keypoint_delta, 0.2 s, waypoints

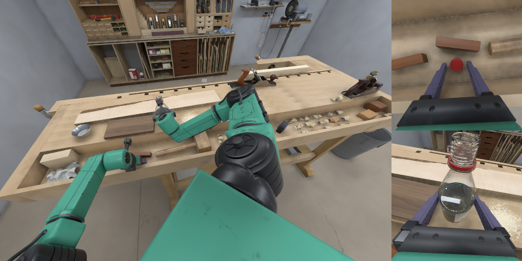R -182 490 545, -31 50 81, 93 0 35, 80. L -292 621 312, -9 91 40, 98 0 22, 50. Camera 1484, 0 76 65, 100 0 0

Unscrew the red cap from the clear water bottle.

R505488490 L500483500
